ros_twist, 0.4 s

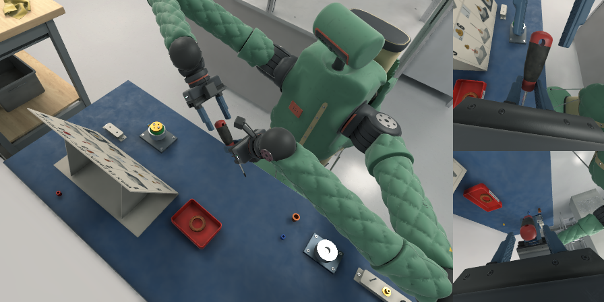R 548 -91 266, -1 71 -71, -100 -1 0, 58. L 548 -26 206, 0 -66 -75, -100 -1 0, 25. Base. Camera 936 283 900, -43 -36 -82, -73 68 8

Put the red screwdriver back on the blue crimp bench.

right_twist: {linear: {x: 0.001, y: -0.107, z: 0.105}, angular: {x: 0.00, y: 0.00, z: 0.00}}
right_gripper: {position: 0.058}
left_twist: {linear: {x: -0.011, y: 0.042, z: -0.051}, angular: {x: 0.31, y: 0.05, z: 0.06}}
left_gripper: {position: 0.000}
cmd_vel: {linear: {x: 0.000, y: 0.000}, angular: {z: 0.000}}
